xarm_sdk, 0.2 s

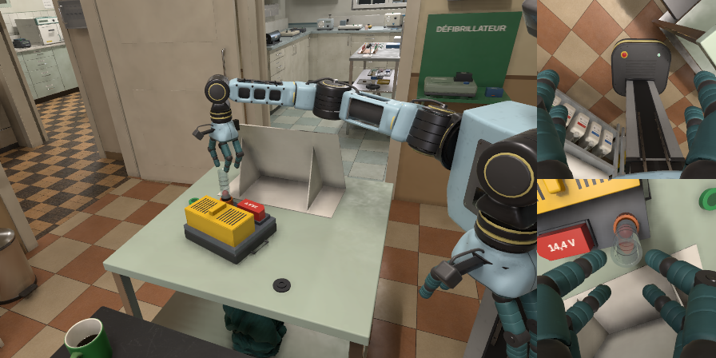R 449 -621 194, 0 0 -100, 28 -96 0, 32, tips 19 -24 130, 19 24 131, -19 23 131, -19 -23 131. L 331 107 248, 0 0 -100, 0 -100 0, 112, tips 19 66 131, 19 -66 131, -19 -66 131, -19 66 131. Base. Camera 680 292 632, -32 -82 -47, -92 39 -5
right.set_servo_cartesian([449.2, -621.0, 193.6, 179.8, 0.0, 16.2])
right.set_gripper_position(242)
right.move_thumb(18.7, -24.3, 130.3)
right.move_index(18.6, 23.7, 130.7)
right.move_middle(-18.6, 23.4, 130.8)
right.move_ring(-18.6, -23.2, 130.9)
left.set_servo_cartesian([331.5, 106.6, 247.7, -179.9, 0.1, 0.0])
left.set_gripper_position(850)
left.move_thumb(18.6, 66.1, 131.0)
left.move_index(18.6, -66.0, 131.1)
left.move_middle(-18.6, -66.0, 131.1)
left.move_ring(-18.6, 66.1, 131.0)
base.move(0.0, 0.0, 0.0)

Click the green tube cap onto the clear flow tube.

right.set_servo_cartesian([443.7, -596.6, 210.0, 179.9, 0.1, 21.0])
right.set_gripper_position(241)
right.move_thumb(18.8, -23.9, 130.3)
right.move_index(18.6, 23.8, 130.7)
right.move_middle(-18.6, 23.2, 130.6)
right.move_ring(-18.6, -23.9, 130.8)
left.set_servo_cartesian([331.5, 106.7, 247.7, -180.0, 0.1, 0.0])
